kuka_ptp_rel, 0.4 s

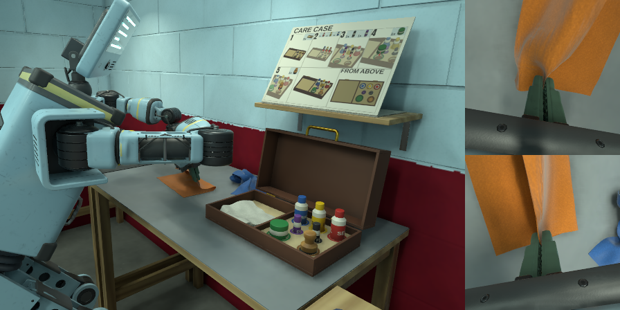R joints 120 27 -93 111 -113 75 -4, 518 -34 63, 36 18 -92, 93 1 37, 2. L joints 129 42 -103 97 -83 74 -36, 555 199 63, 6 -13 -99, -100 -2 -6, 2. Torso joints 350. Base. Camera -90 -1109 477, 57 78 -25, 81 -58 3

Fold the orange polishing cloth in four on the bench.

R: PTP_REL {A1 0.01, A2 0.66, A3 -1.82, A4 3.09, A5 -3.40, A6 -0.78, A7 3.33}
R: GRIP(0.4)
L: PTP_REL {A1 -0.01, A2 0.27, A3 -0.69, A4 2.17, A5 -1.61, A6 -0.03, A7 2.15}
L: GRIP(0.6)
